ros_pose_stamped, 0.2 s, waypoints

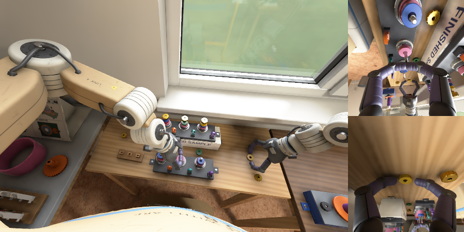R 359 -282 1, 4 41 -91, -100 10 0, 35, tips 0 -26 130, 0 25 131. L 302 5 71, 14 -38 -91, 99 13 9, 0, tips 0 7 127, 0 -5 128. Base. Camera 98 9 584, 61 8 -79, 12 -99 0
right_pose: {position: {x: 0.3590, y: -0.2819, z: 0.0013}, orientation: {x: -0.657, y: 0.724, z: 0.140, w: 0.154}}
right_gripper: {position: 0.0350}
right_thumb: {thumb_x: 0.0000, thumb_y: -0.0263, thumb_z: 0.1300}
right_index: {index_x: 0.0000, index_y: 0.0252, index_z: 0.1307}
left_pose: {position: {x: 0.3024, y: 0.0045, z: 0.0707}, orientation: {x: 0.652, y: 0.729, z: -0.099, w: 0.182}}
left_gripper: {position: 0.0000}
left_thumb: {thumb_x: 0.0000, thumb_y: 0.0068, thumb_z: 0.1275}
left_index: {index_x: 0.0000, index_y: -0.0051, index_z: 0.1281}
base: {forward: 0.0000, left: 0.0000, turn_left: 0.000}

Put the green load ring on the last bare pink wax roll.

right_pose: {position: {x: 0.3591, y: -0.2823, z: 0.0012}, orientation: {x: -0.657, y: 0.724, z: 0.140, w: 0.154}}
right_gripper: {position: 0.0287}
right_thumb: {thumb_x: 0.0000, thumb_y: -0.0203, thumb_z: 0.1300}
right_index: {index_x: 0.0000, index_y: 0.0202, index_z: 0.1306}
left_pose: {position: {x: 0.3025, y: 0.0023, z: 0.0664}, orientation: {x: 0.652, y: 0.729, z: -0.101, w: 0.181}}
left_gripper: {position: 0.0141}
left_thumb: {thumb_x: 0.0000, thumb_y: 0.0238, thumb_z: 0.1315}
left_index: {index_x: 0.0000, index_y: -0.0211, index_z: 0.1311}
base: {forward: 0.0002, left: 0.0000, turn_left: 0.000}
